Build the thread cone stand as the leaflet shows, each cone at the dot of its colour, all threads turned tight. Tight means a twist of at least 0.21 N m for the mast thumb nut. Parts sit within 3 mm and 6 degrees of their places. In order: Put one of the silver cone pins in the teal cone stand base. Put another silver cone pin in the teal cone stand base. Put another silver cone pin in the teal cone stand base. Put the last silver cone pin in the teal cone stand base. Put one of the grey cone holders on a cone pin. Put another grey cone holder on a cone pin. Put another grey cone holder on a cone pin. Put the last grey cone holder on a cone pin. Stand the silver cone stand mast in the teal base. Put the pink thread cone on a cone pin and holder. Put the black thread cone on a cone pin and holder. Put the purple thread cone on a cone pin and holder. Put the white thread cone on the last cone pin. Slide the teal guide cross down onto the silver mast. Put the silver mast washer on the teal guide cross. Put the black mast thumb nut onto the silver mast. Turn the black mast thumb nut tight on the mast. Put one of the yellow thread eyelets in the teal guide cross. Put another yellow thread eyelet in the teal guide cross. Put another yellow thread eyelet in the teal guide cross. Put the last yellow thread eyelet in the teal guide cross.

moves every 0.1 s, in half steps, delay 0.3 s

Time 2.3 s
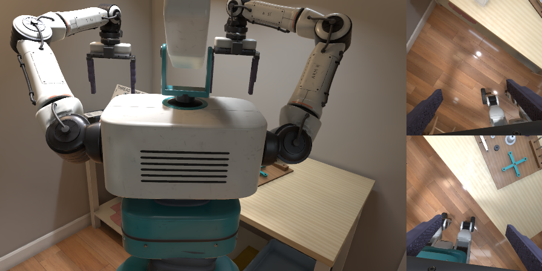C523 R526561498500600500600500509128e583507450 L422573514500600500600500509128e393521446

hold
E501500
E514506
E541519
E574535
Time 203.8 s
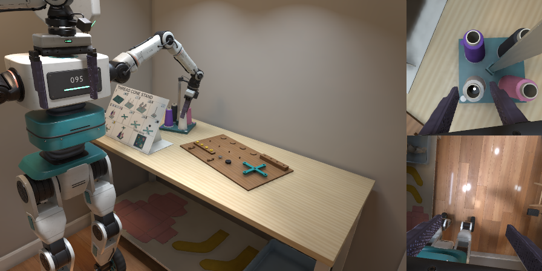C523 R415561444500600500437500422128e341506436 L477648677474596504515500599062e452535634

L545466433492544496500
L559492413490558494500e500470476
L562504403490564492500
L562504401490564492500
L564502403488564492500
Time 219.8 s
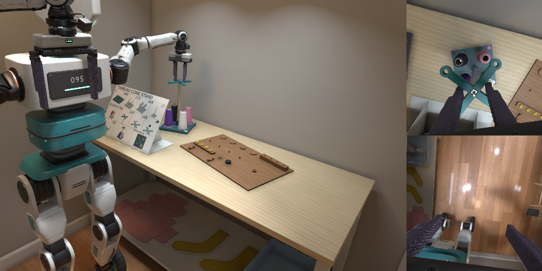C523 R415561443500600500437500422128e341506436 L469601691500600501596500473044e405550654

hold
hold
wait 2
L500500502
hold
hold
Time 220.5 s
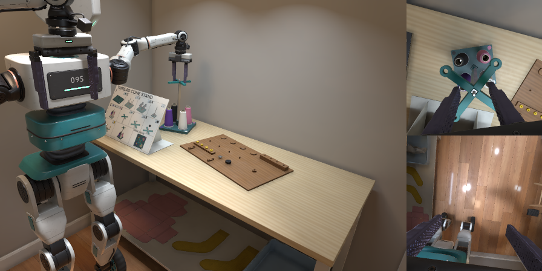C523 R415561443500600500437500422128e341506436 L469602691500600501596500473061e405550654

hold
hold
L500470500
L502442494500500500476
L515434470504500498500
L533440441510500498500
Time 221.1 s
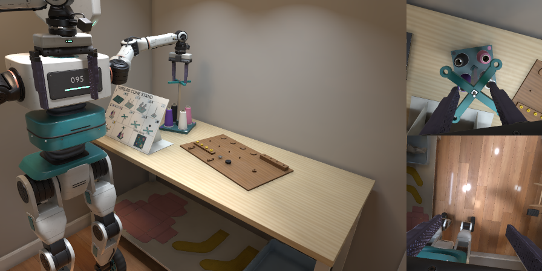C523 R415561443500600500437500422128e341506436 L469601691500600501596500473061e405550654

L547460417514500498500e500480494
L558482401514502496500e510492498
L560490397512502496500
L558492399512500496500
L551492415510500496500
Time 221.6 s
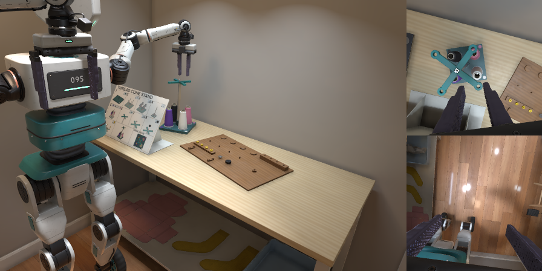C523 R415561443500600500437500422128e341506436 L477586677503599510596500473037e406542652

L539494435508500498500
L521498464504500498500
hold
hold
hold
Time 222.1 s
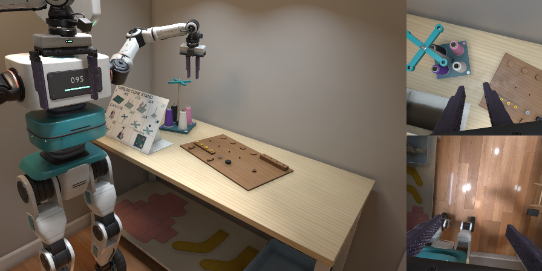C523 R415561443500600500437500422128e341506436 L490584654505598521596501473037e414538650

B502500500
B510500500
B524500501
B539500502
B547500503
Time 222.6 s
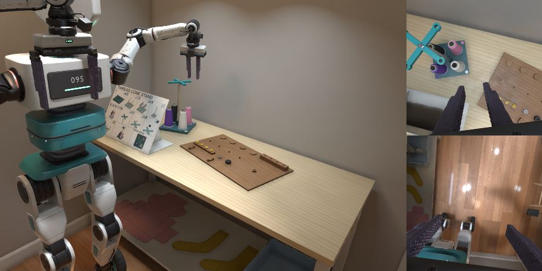C523 R415561443500600500437500422128e341506436 L491584653506598520596500473037e415538650

B546500503
B537500502
B521500501
hold
hold
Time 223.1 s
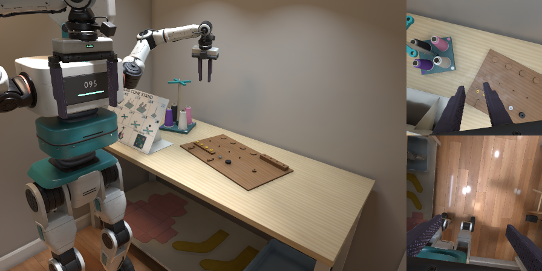C523 R434562429500600500438500422128e358506423 L508584640506598521596500474037e430538637

hold
hold
hold
hold
hold
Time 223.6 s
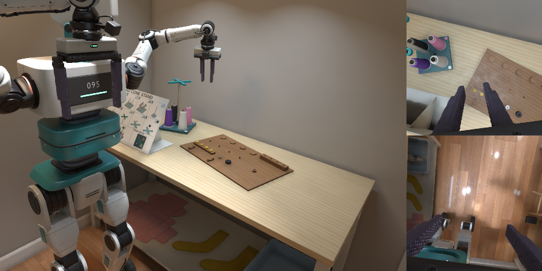C523 R436561428500600500438500422128e362506419 L509584639506598520596500474037e434538634

hold
hold
L506522484
L514546468
L522568454
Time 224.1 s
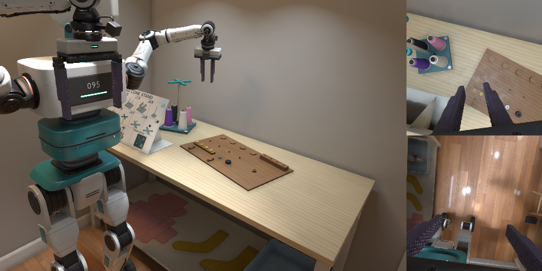C523 R436561427500600500438500422128e362506419 L509584639506598520596500474037e434538634

L528586442
L530594436
L530596434
L530598432
L530598432e560530494
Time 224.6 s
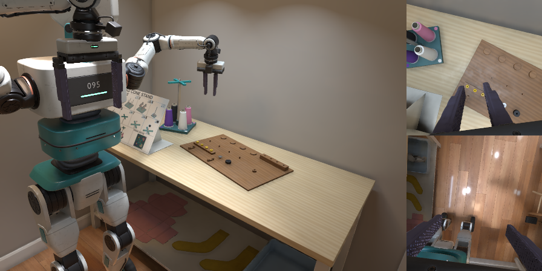C523 R436561427500600500438500422128e362506419 L515601627506598521596500474037e438541635

L530598432e566536490
L532598432e570536484
L530598434e572540477
L530596434
L528590436
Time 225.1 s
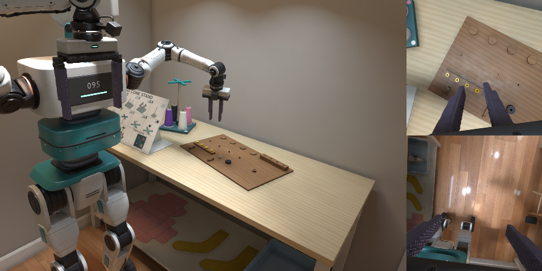C523 R436561427500600500438500422128e362506419 L523629608505598521596500474037e454548633

L526582444
L518566462
L508550480
L504526492
hold
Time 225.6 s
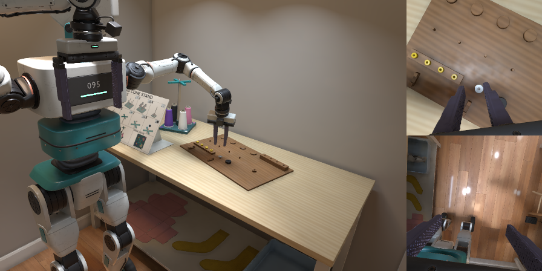C523 R436561427500600500438500422128e362506419 L530654591505598520596500474037e474561625

hold
hold
L500514500
L502526498
L502528498
L500524498
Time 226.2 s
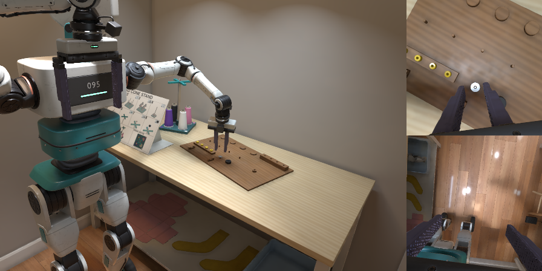C523 R436561427500600500438500422128e362506419 L531659589506598520596500474037e477564623

L500514500
hold
L500500500
hold
hold
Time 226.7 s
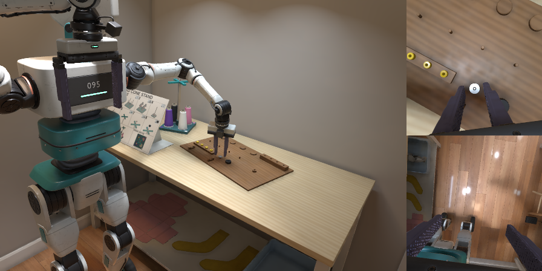C523 R436561427500600500438500422128e362506419 L531665589506598520596500474037e478566621

L500504500498498502500
L500508500
L500512500500498500500
L500512500
L500510500
L500510500
hold
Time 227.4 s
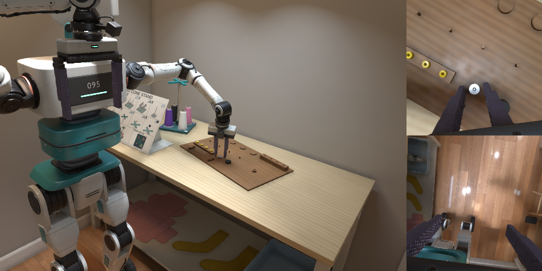C523 R436561427500600500438500422128e362506419 L531667589505598519597500475037e479567621

hold
L500500500500500500464
hold
hold
hold
hold
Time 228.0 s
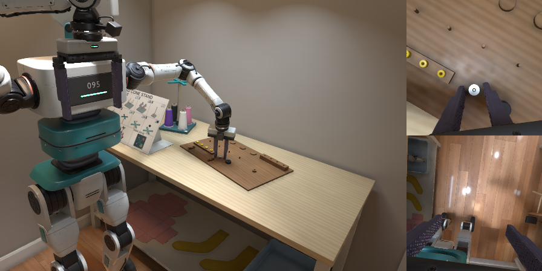C523 R436561427500600500438500422128e362506419 L531669589505598520597500475037e479568621

hold
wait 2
L500472502
L496442510500498500500
L486422534500484500500
L474412560500468500500
